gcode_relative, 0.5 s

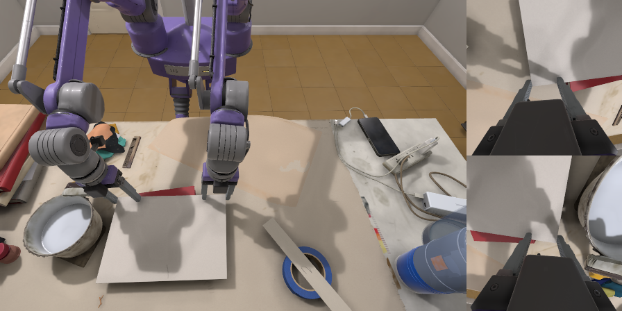R 626 -134 44, 0 13 -99, 1 -99 -13, 53. L 623 112 44, 0 -13 -99, 2 -99 13, 53. Camera 889 144 629, -56 3 -83, 3 100 1

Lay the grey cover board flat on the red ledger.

T1 G91 G1 X-0.6 Y-16.7 Z8.9 A0.0 B0.0 C0.0 S50.0
T2 G91 G1 X-0.6 Y18.0 Z7.9 A0.0 B0.0 C0.0 S49.8
